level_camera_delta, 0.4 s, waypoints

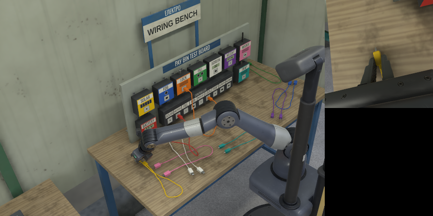R -216 1213 1272, -35 87 35, 70 0 71, 14. Base. Camera 1242, -5 58 81, 100 8 0

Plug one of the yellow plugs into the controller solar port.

R556437501500502500486 B500500500
